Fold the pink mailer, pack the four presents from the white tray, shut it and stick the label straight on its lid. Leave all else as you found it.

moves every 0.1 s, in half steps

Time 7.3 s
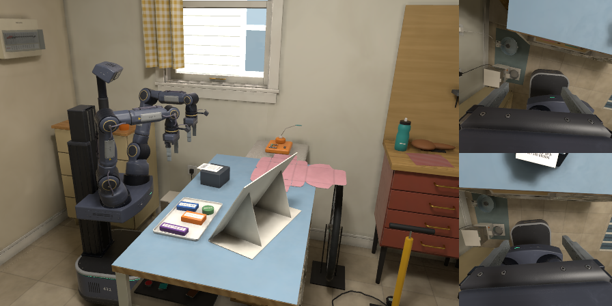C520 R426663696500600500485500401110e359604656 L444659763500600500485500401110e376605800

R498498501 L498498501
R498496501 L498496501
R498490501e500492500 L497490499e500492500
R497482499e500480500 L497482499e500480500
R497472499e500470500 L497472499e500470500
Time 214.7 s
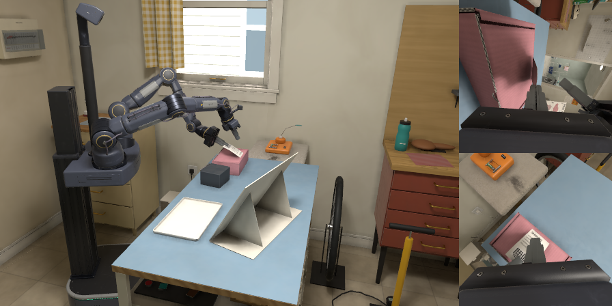C520 R511648729541588524552500414000e436586656 L496661733583537457536407489000e410571776

R499560498e513536501 L479546503
R499576498 L481538502
R499576498 L484528503
R497568499 L490512502
R497556499 L495502498
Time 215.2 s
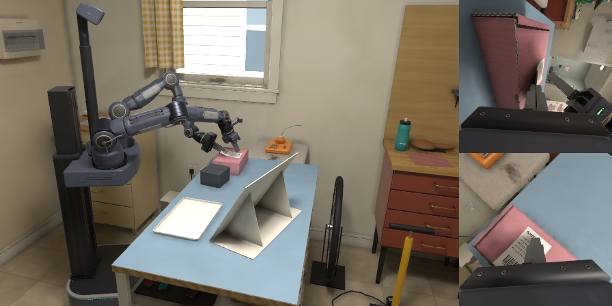C520 R511667729540588524552500414000e438594656 L493668734583537457536407489000e413577777

R498542496 L497498497
R498528496 L497498497500500500513
R497516497
hold
hold
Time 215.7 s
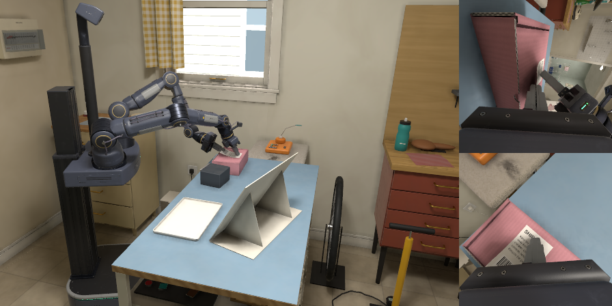C520 R511671729541588525552500414000e439596657 L493668734583537458535407489000e413577777

hold
hold
hold
hold
L492496501
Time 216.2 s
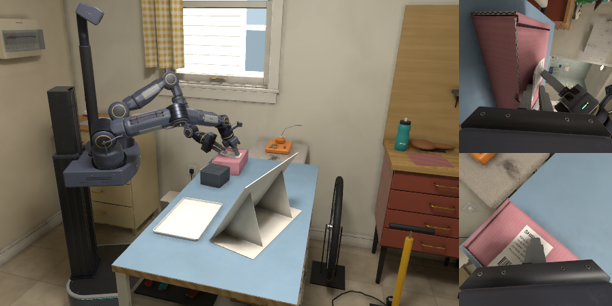C520 R511671729541588525552500414000e439597657 L492668734583537457536407489013e413577777

L467476515
L440454532e455448518
L431432542
R497506499 L443426543
R491494500 L457428559
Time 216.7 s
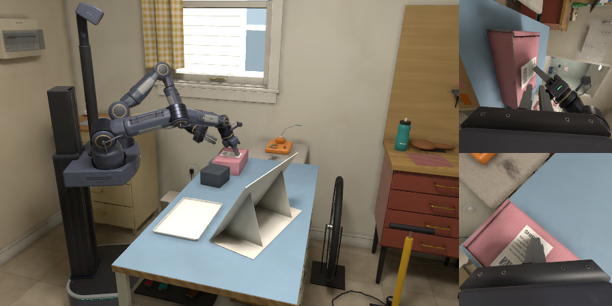C520 R511671729541588525552500414000e439597657 L479655743583537458536407489013e401564782

R479482503 L464436576
R458480508 L466442585
R442490513 L465444588
R456510509e497488497 L467446587
R481522502e504512500 L470448584
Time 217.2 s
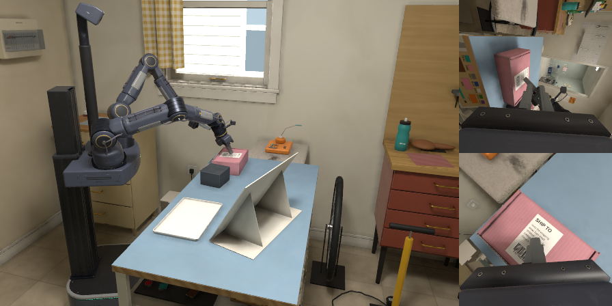C520 R502669731541588524552500414000e437590656 L472642763583537458536407489013e381554788

R497520497 L475458566
R499510498 L481468550
L489484525
R497506497 L495494509
R491494500
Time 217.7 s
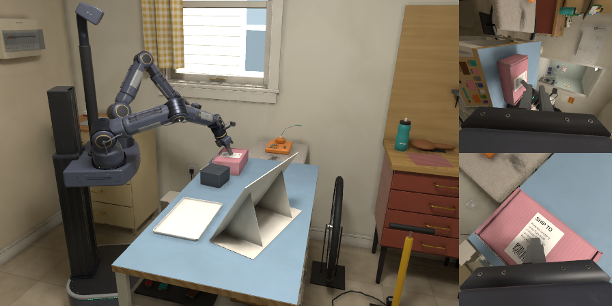C520 R502671731541588525552500414000e438591655 L468635774583537457536407489013e374550788

R479480503
R459478507
R445490509
R458512508
R483522501
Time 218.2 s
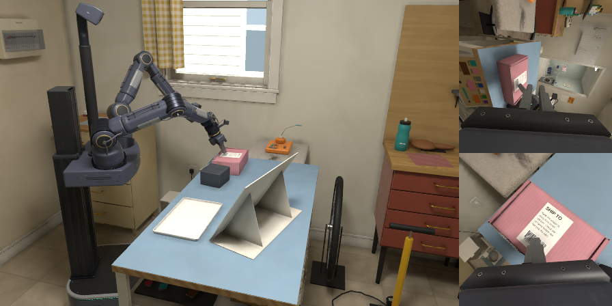C520 R493670734541588524552500414000e435585656 L468635774583537457536407489013e374550788

R497520497
R499508498
hold
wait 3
L501496497
hold
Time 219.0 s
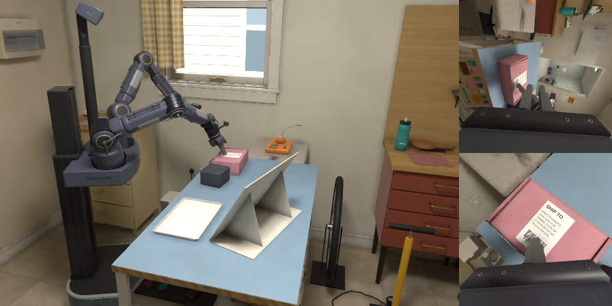C520 R493671734541588524552500414000e436586656 L468635774583537457536407489013e374550788

hold
hold
R495470498
R489434496498500501530
R481406497500500500500e484454479
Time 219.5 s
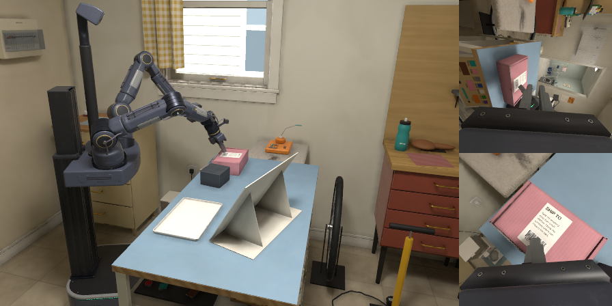C520 R493668734541588524552500414000e434583655 L469635774583537457536407489013e374550788

R472408495e483456477
R466412493
R463416495 L498500496
R467432495
R477452493
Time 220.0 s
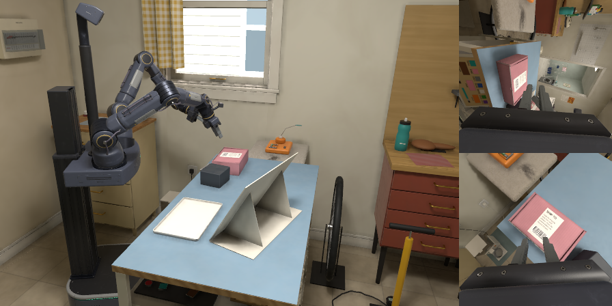C520 R485644733541588524551500414030e429570650 L468635774583537457536407489013e374550788

R485474496
R495490498
hold
hold
hold
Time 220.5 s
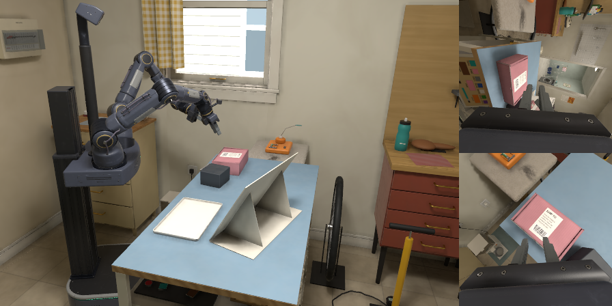C520 R483641733540588524552500414030e427568650 L468635774583537457536407489013e374550788

hold
hold
hold
hold
hold
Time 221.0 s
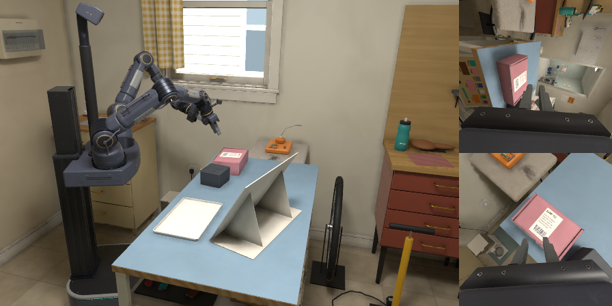C520 R483641732540588524552500414030e427568650 L468635774583537457536407489013e374550788

done
